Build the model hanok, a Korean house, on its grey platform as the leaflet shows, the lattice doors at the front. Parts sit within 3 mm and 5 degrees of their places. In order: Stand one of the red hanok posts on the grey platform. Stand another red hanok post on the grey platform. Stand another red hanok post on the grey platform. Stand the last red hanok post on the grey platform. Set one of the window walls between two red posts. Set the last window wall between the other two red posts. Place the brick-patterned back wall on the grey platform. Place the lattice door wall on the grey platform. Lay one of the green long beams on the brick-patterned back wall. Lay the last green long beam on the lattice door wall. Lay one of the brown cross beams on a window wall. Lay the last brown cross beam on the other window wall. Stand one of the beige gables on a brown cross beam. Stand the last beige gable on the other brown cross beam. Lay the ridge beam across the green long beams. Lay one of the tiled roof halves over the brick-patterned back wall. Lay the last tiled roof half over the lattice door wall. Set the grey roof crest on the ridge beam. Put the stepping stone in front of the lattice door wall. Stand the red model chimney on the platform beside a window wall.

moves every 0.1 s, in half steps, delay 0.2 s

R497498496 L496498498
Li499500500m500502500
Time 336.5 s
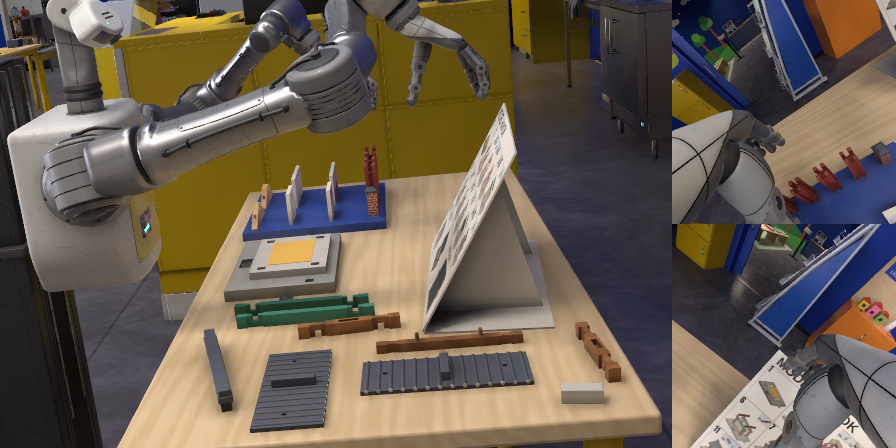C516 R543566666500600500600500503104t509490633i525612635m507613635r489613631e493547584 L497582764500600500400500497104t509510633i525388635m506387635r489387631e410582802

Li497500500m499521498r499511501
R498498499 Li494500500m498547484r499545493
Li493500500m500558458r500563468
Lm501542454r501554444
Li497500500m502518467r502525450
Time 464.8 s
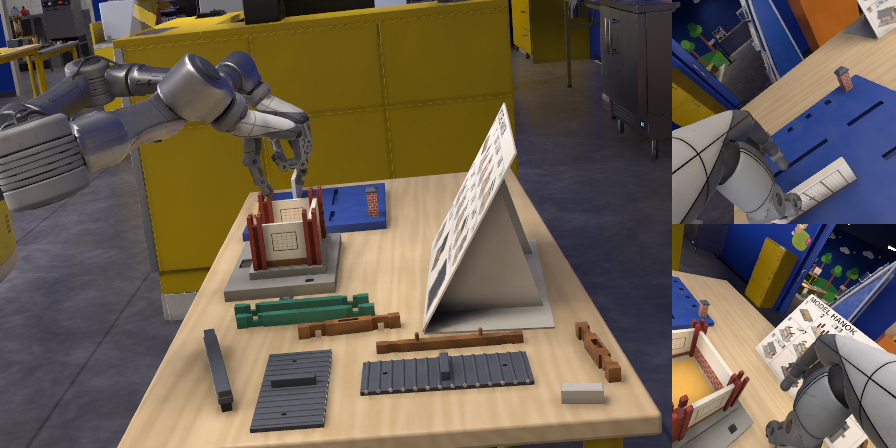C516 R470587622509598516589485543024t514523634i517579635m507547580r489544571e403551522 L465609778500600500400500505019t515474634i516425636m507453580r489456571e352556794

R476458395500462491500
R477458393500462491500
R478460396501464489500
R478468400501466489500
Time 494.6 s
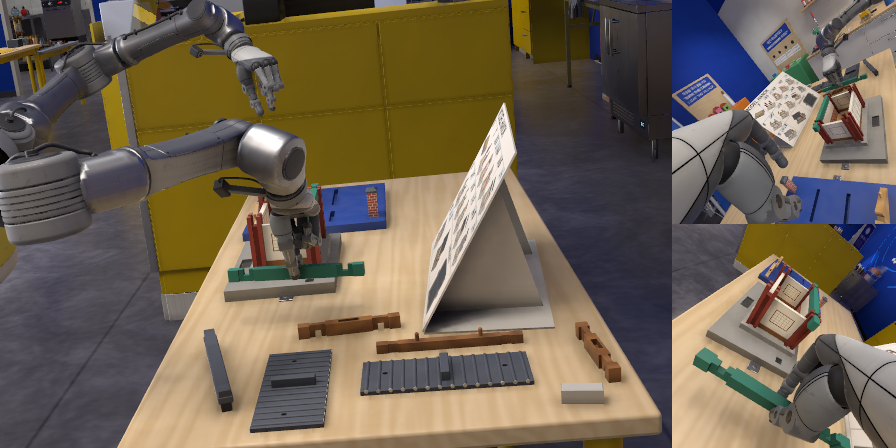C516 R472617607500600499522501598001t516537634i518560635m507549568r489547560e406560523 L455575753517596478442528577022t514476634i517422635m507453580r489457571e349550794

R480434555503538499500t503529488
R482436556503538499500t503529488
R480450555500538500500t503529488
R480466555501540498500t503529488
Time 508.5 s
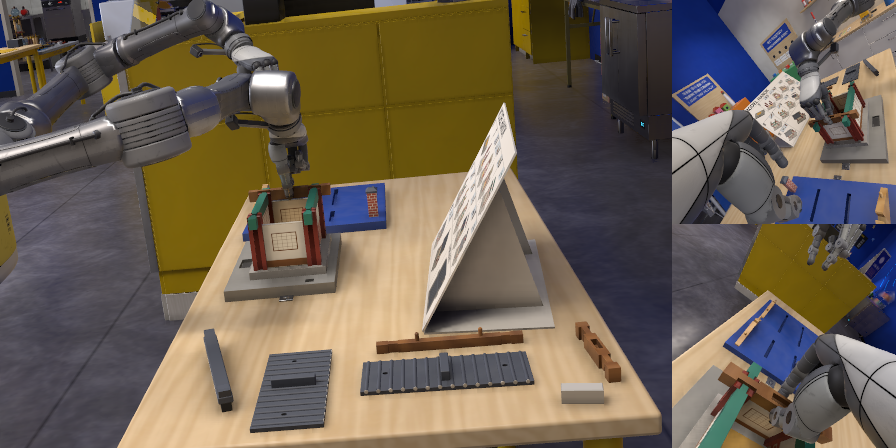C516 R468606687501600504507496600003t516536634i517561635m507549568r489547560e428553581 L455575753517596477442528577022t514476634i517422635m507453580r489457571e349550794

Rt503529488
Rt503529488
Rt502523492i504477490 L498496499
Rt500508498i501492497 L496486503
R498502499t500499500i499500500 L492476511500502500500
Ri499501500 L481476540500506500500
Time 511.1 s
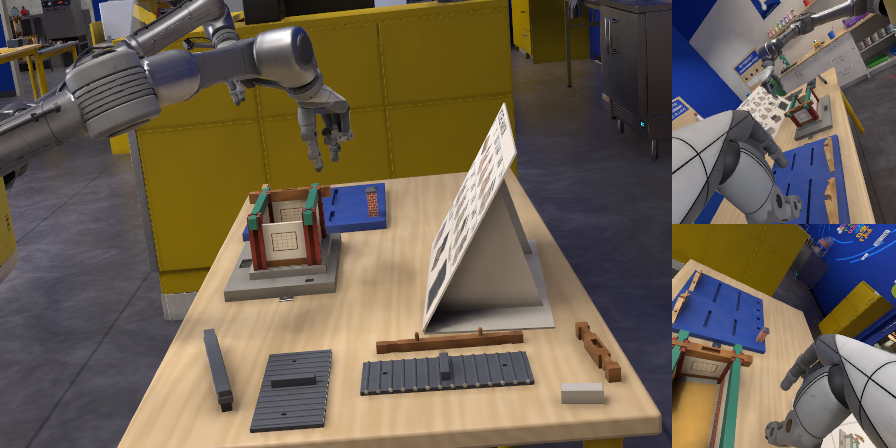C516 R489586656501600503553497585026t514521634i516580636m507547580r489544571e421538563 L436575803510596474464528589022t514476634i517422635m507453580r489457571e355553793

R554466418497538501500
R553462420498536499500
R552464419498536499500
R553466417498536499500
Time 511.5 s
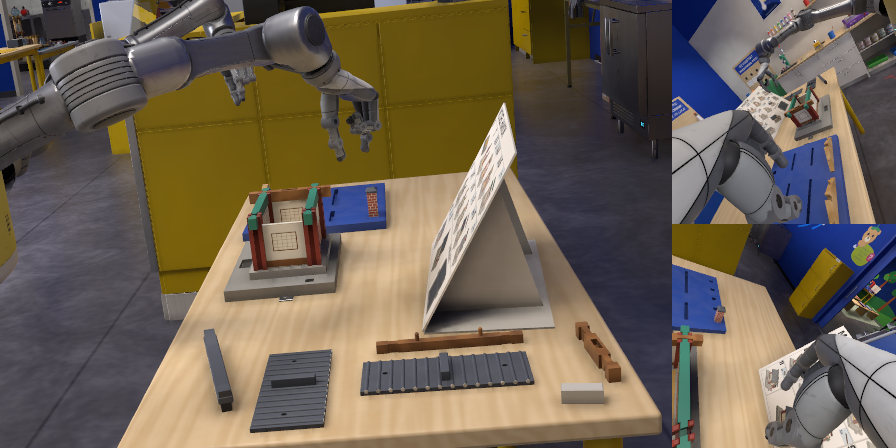C516 R501579638500600502574498567026t514521634i516580636m507547580r489544571e418533559 L436575803510596474464528589022t514476634i517422635m507453580r489457571e356553793

R554466418498536499500e501488516
R553464420498536499500
R553464420498538499500
R554466418498538499500
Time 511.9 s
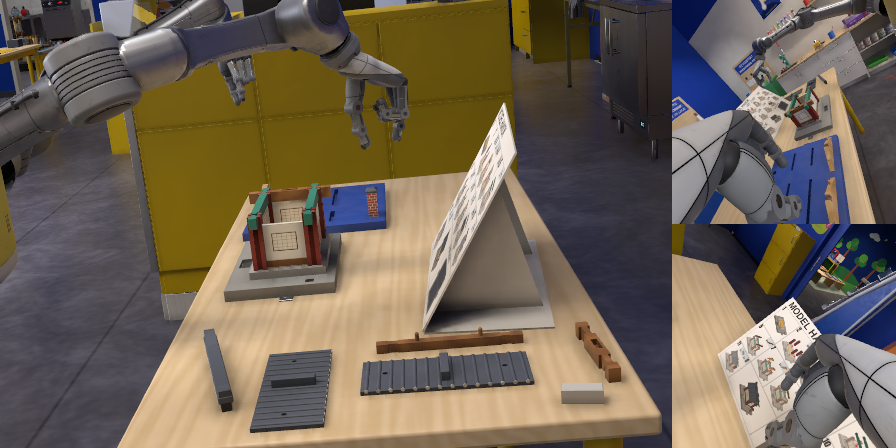C516 R513572621500600502589499545026t514521634i516580636m507547580r489544571e417531559 L436575802510596474464528589022t514476634i517422635m507453580r489457571e356553793

R553466420496536498500
R552472421496534498500
R546482429498532499500
R530504452498522499500
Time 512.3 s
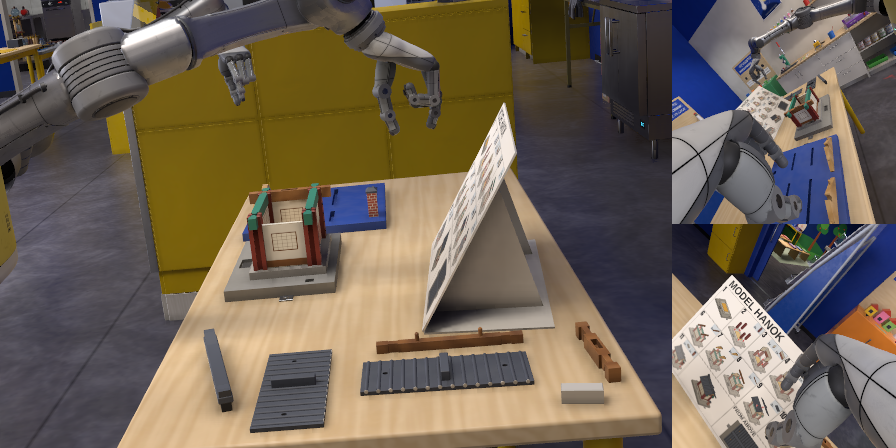C516 R525564603500600501598500518026t514521634i516580636m507547580r489544571e419531565 L436575803510596474464528589022t514476634i517422635m507453580r489457571e355553793

R511522479496510498500
R500518491496504498500
R496506495
hold
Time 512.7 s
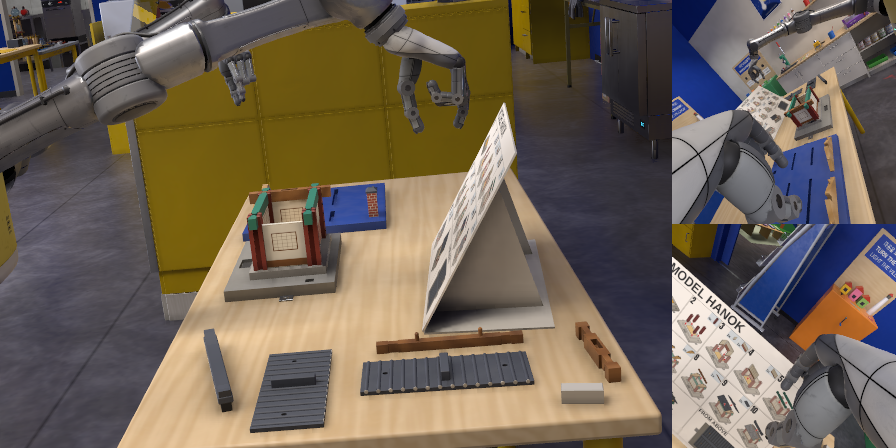C516 R533564593500600501600500502026t514521634i516580636m507547580r489544571e422535574 L436576803510596474464528589022t514476634i517422635m507453580r489457571e355553793

hold
hold
hold
R493500496 L498496495
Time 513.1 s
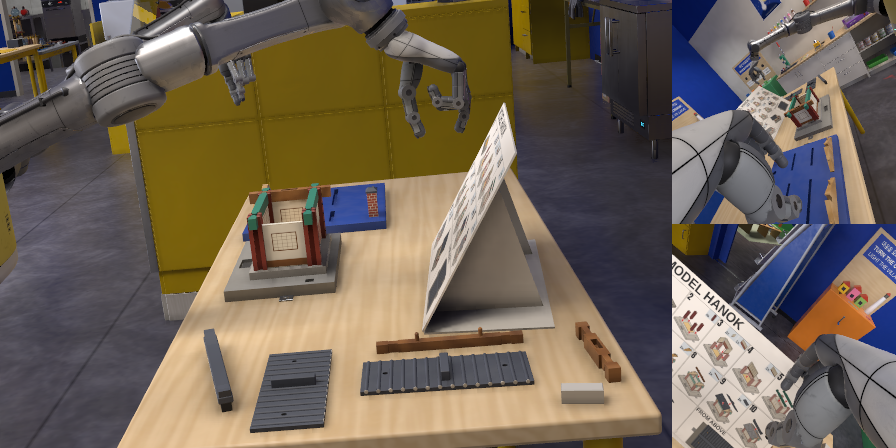C516 R533565593500600500600500501026t514521634i516580636m507547580r489544571e422535574 L436575803510596474464528589022t514476634i517422635m507453580r489457571e355553793

L497496492
R493500496
hold
hold
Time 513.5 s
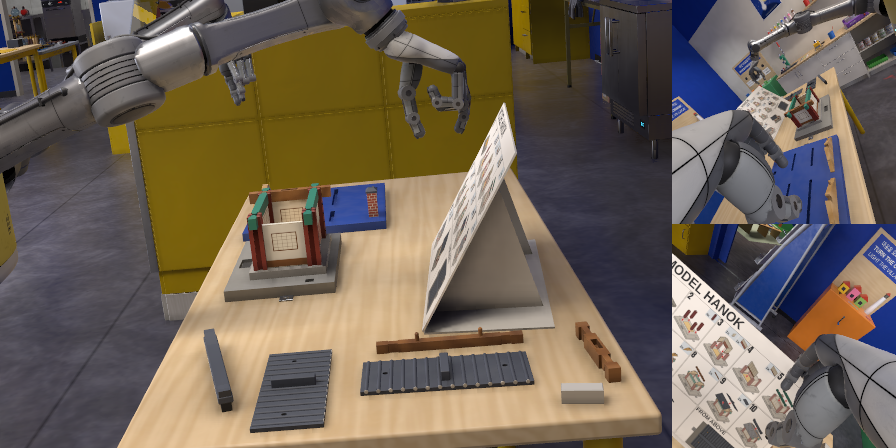C516 R532565592500600500600500501026t514521634i516580636m507547580r489544571e422535573 L436575802510596474464528589022t514476634i517422635m507453580r489457571e355553793

hold
B501498500
B506492500
B514482500
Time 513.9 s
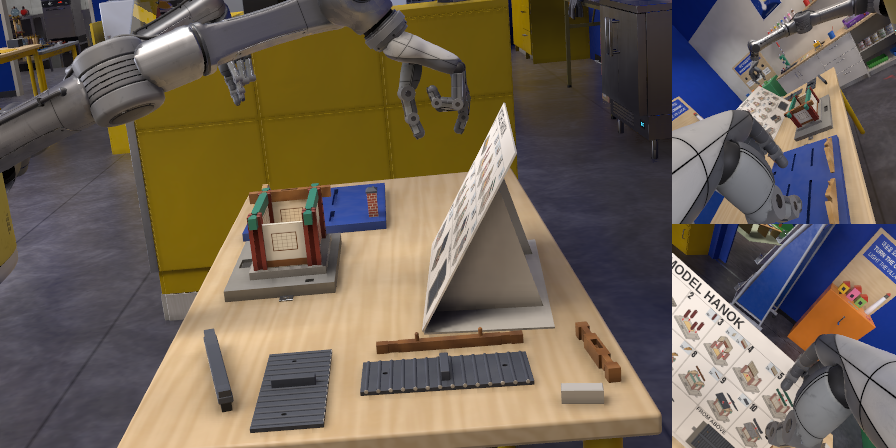C516 R532566592500600500600500501026t514521634i516580636m507547580r489544571e422535572 L436575802510596474464528589022t514476634i517422635m507453580r489457571e355553793

B522472500
B528463500
B533456501
B536452501
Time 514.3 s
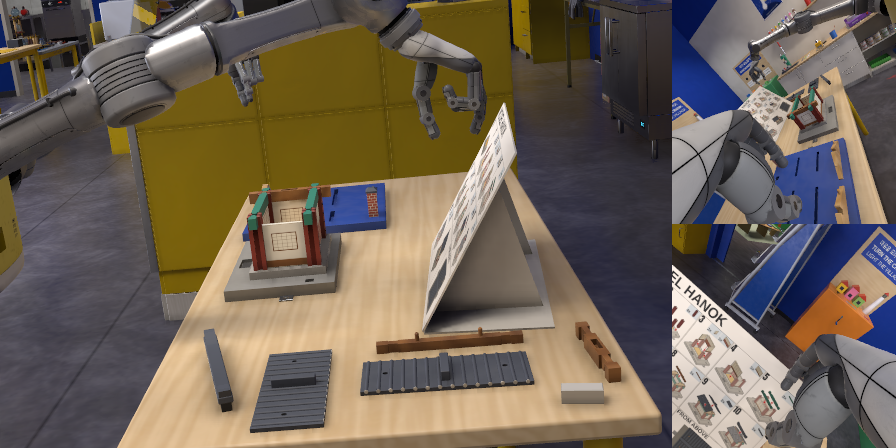C516 R539566584500600500600500501026t514521634i516580636m507547580r489544571e427535566 L443575793511596474464528589022t514476634i517422635m507453580r489457571e361553786

B538449500
B539448500
B538450501
B535454500
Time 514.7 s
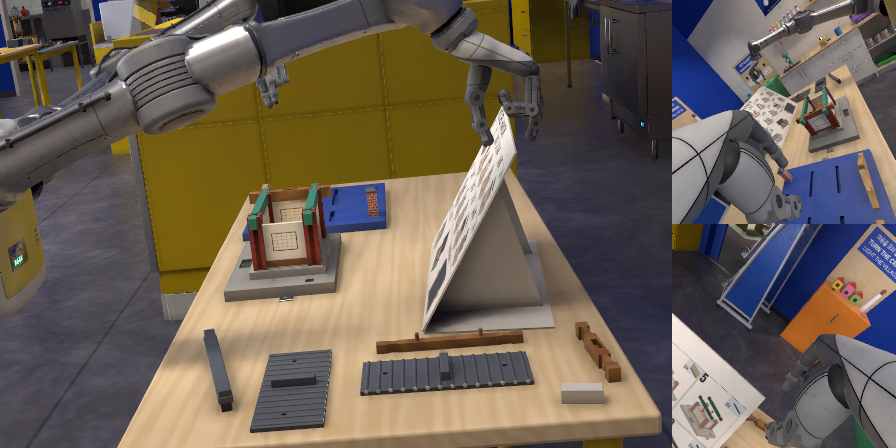C516 R556566564500600500600500502026t514521634i516580636m507547580r489544571e443535546 L459575773510596474464528589022t514476634i517422635m507453580r489457571e376553766

B531460500
B525468500
R492496503500500500500 B517476500
B510486500
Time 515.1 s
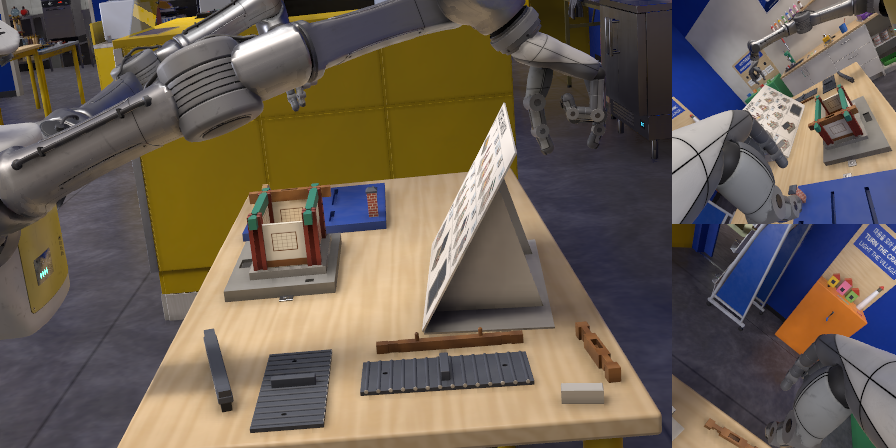C516 R571566545500600500600500502026t514521634i516580636m507547580r489544571e459535527 L474575755510596474464528589022t514476634i517422635m507453580r489457571e391553747

hold
hold
hold
R496502495
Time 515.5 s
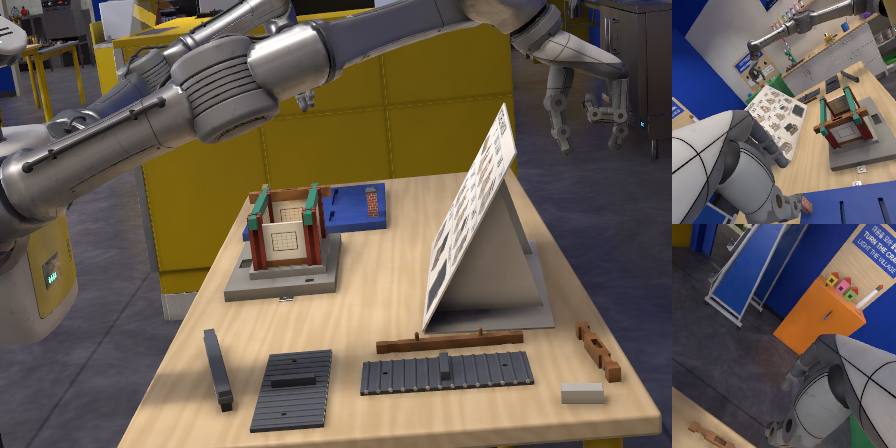C516 R575565541500600500600500502026t514521634i516580636m507547580r489544571e464534520 L477575750510596474464528589022t514476634i517422635m507453580r489457571e396553741

hold
hold
hold
hold
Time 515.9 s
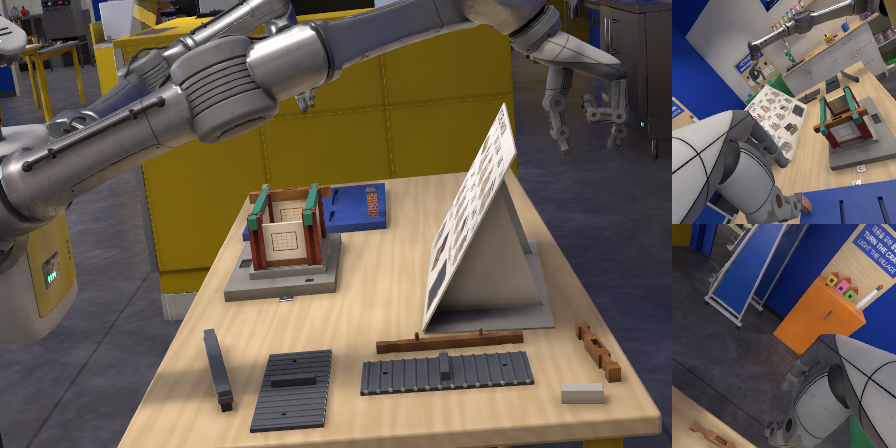C516 R575566541500600500600500502026t514521634i516580636m507547580r489544571e464535521 L478575750510596474464528589022t514476634i517422635m507453580r489457571e397553741

R495516497
R495538497
R497558496
R496570498
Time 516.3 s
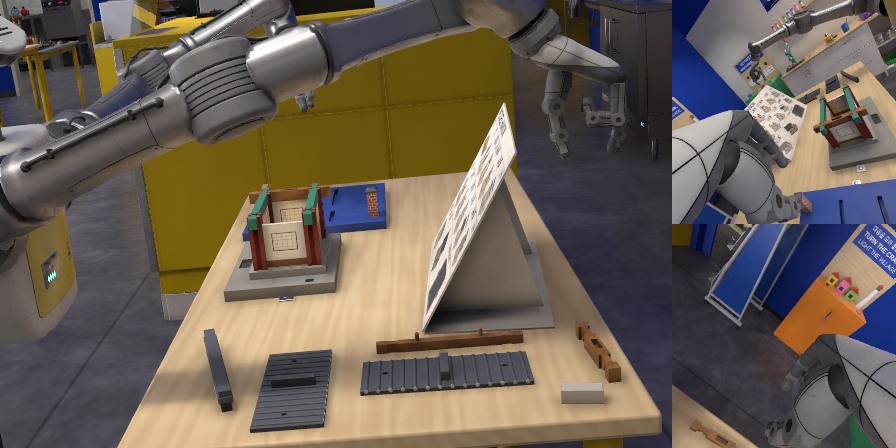C516 R574568541500600499600500502026t514521634i516580636m507547580r489544571e464535519 L477575750511596474464528589022t514476634i517422635m507453580r489457571e397553741

R496578500
R496578500e506532480
R497578501e506530489
R496578498
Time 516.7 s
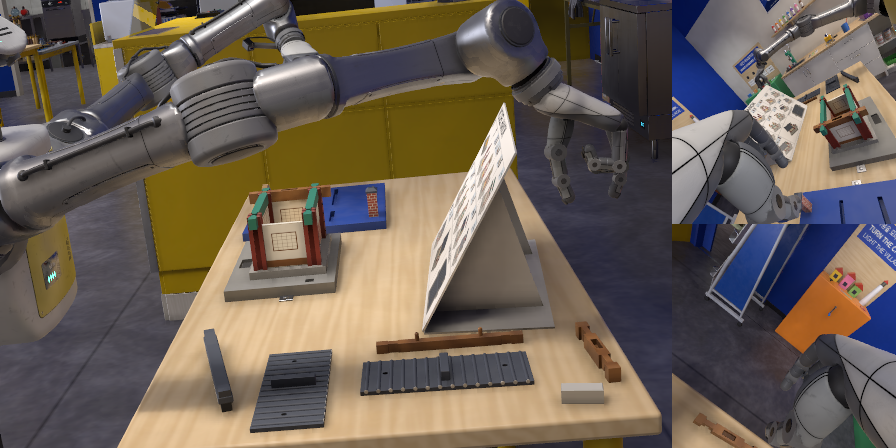C516 R574583541500600499600500502026t514521634i516580636m507547580r489544571e464540512 L477575750510596474464528589022t514476634i517422635m507453580r489457571e397553741

R496576498
R496578498
R497578501
R497578501e508540502
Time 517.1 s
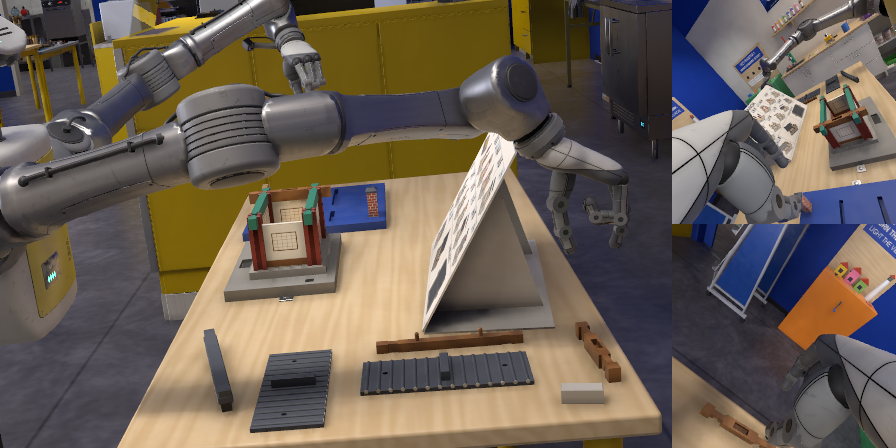C516 R574600541500600500600500502026t514521634i516580636m507547580r489544571e465547508 L477575750510596474464528589022t514476634i517422635m507453580r489457571e397553741

R498576499e509542505
R498572499e508542506
R496562498e508538506
R496546498e505528507
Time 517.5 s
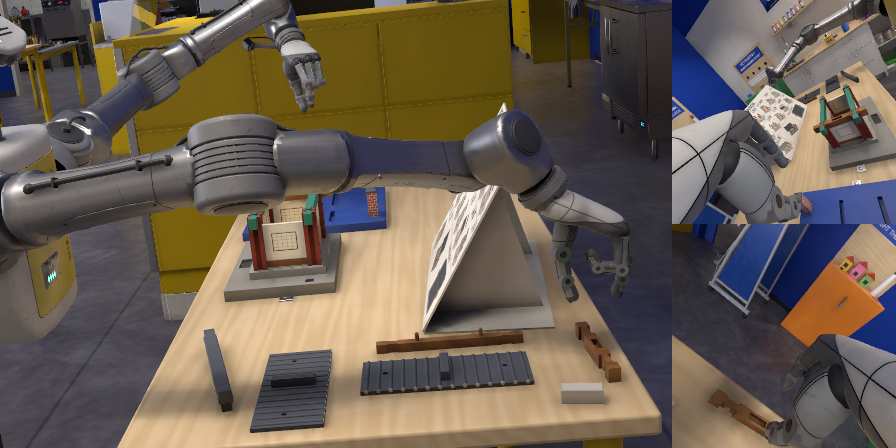C516 R575617542500600500600500502026t514521634i516580636m507547580r489544571e466554506 L477575750510596474464528589022t514476634i517422635m507453580r489457571e397553741

R496522500
R497506501
hold
hold
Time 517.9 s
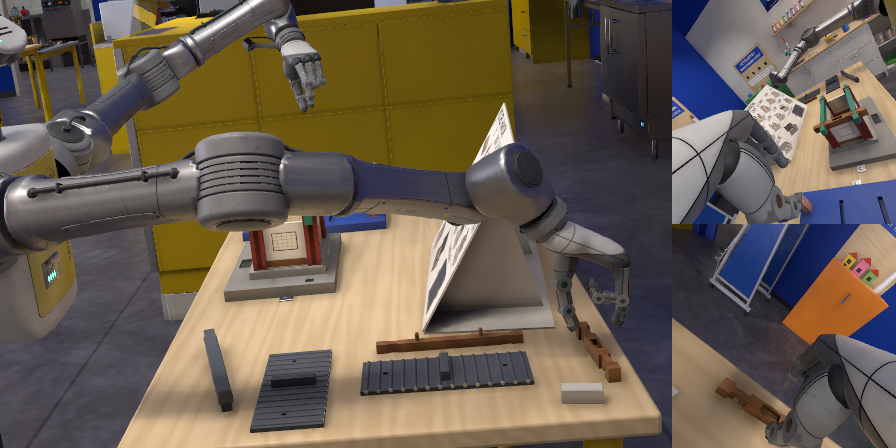C516 R574626542500600500600500502026t514521634i516580636m507547580r489544571e467559506 L477575750510596474464528589022t514476634i517422635m507453580r489457571e397553741

hold
hold
R497496496
R499496497
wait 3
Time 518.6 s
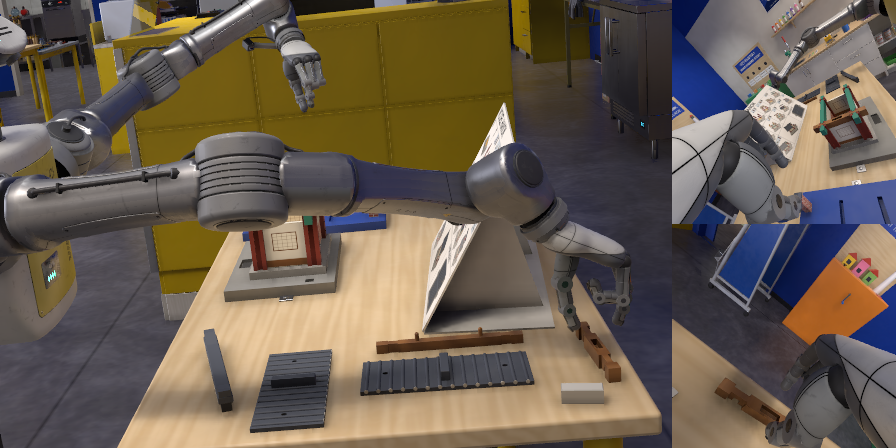C516 R575625542500600500600500502026t514521634i516580636m507547580r489544571e467560507 L477575750510596474464528589022t514476634i517422635m507453580r489457571e397553741

R496506495t501505500i500496500
R497516494t501506500i500494500
R497532492500498500500t501506500i500494500
R497540494t501505500i500494500
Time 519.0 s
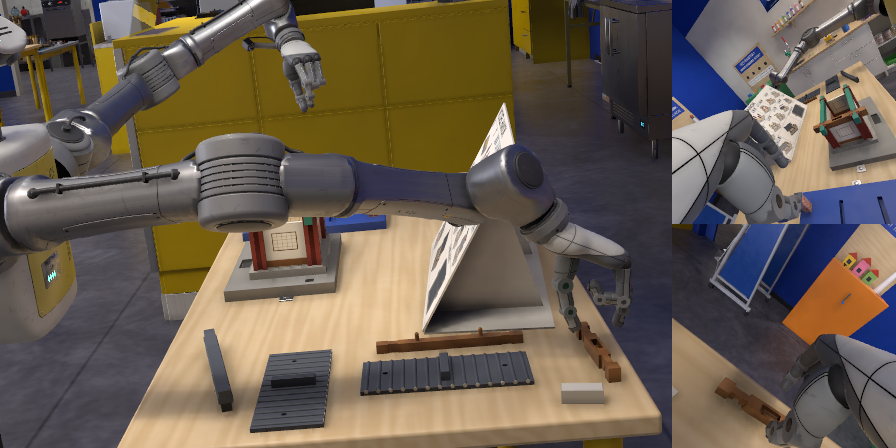C516 R575627542500600500600500502023t514524635i516578636m507547580r489544571e467560507 L477575750510596474464528589022t514476634i517422635m507453580r489457571e397553741

R497536496t501505500i500494500
R496524498t501505500i500494500
R496510498t501505500i500493500
Rt501505500i501493500
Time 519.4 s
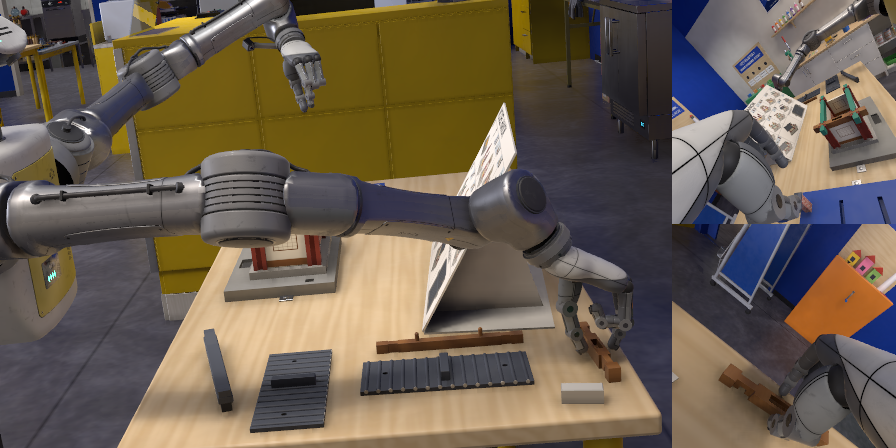C516 R575634541500600500600500503012t515530635i517571636m507547580r489544571e468565507 L477575750510596474464528589022t514476634i517422635m507453580r489457571e397553741

Rt501505500i501493500
Rt501505500i501493500
Rt501506498i501492497
Rt502518493i503481492m500500497r500500497
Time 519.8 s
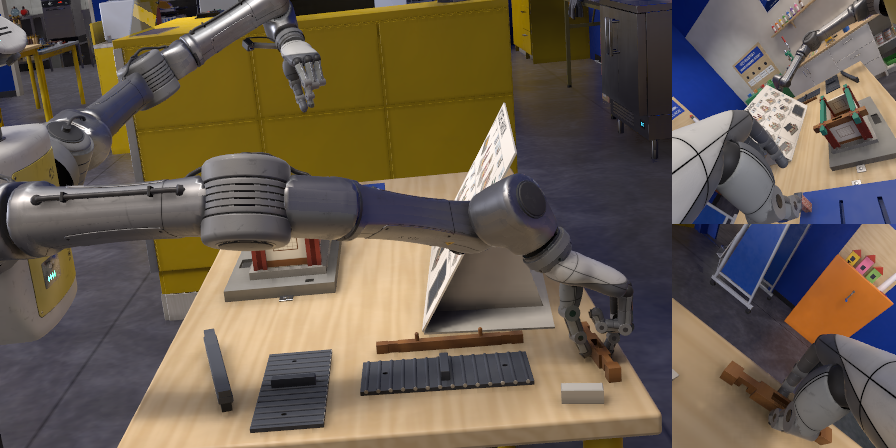C516 R575635541500600500600500503005t516535635i517564637m507547580r489544571e468565507 L477575750510596474464528589022t514476634i517422635m507453580r489457571e397553741

Rt503529488i505472486
R496496498t504532486i506471485m500500496r500500497
R496484498t504531487i506470486m500500497r500500497
R498470499t503531487m500500497r500500497
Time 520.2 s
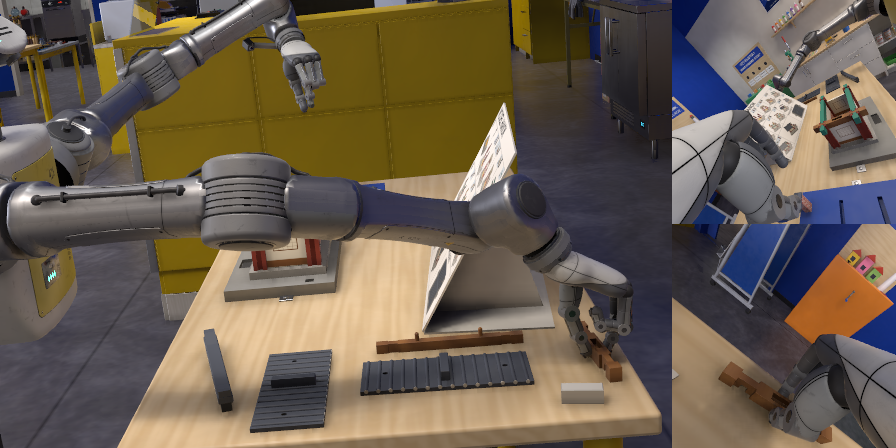C516 R575635541500600500600500503002t516536634i518562635m507547578r489544568e468566507 L477575750510596474464528589022t514476634i517422635m507453580r489457571e397553741

R498462499t504531487i506471486m500500497r500500497
R496464498t503531487m500500497r500501497
R496476498t504531487m500500497r500501497
Rt503531487m500500497r500501497
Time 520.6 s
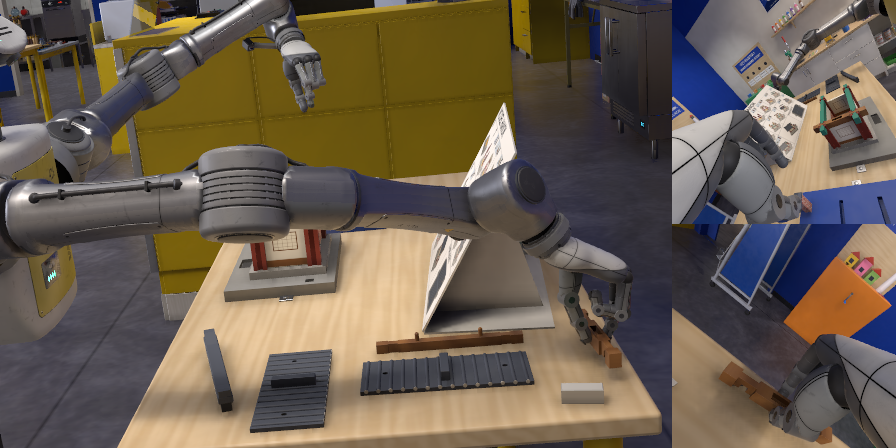C516 R575629541500600500600500503002t516536634i517562636m507548574r489544565e467563506 L477575750510596474464528589022t514476634i517422635m507453580r489457571e397553741

Rt503531487m500500497
Rt503531487m500500497r500501498
R496496498t503531487m500501497
R496482500t503531487r500502499e502490510
R496462500t503531487e500480509
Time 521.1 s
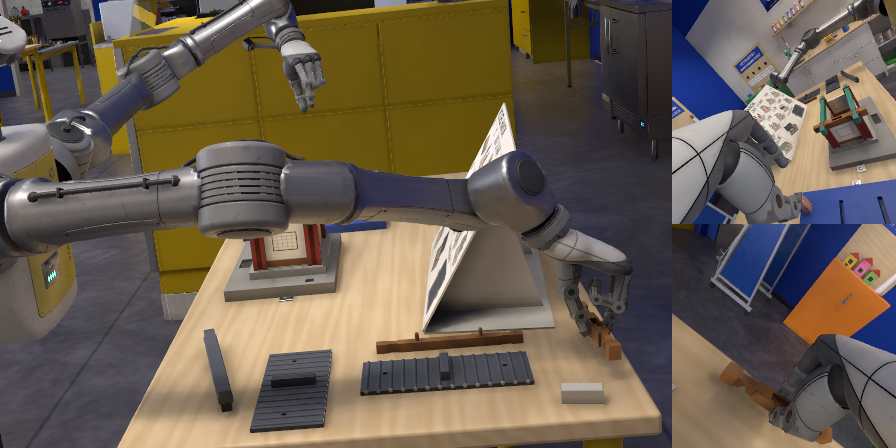C516 R575628541500600500600500503002t516536634i517562636m507548570r489545561e467562506 L477575750510596474464528589022t514476634i517422635m507453580r489457571e397553741

R491432504500498500500t503531487e495466504
R487410507502496501500t503531487e495460502
R486394509500496500500t503531487e493452505
R486392509500496500500t503531487e492448511
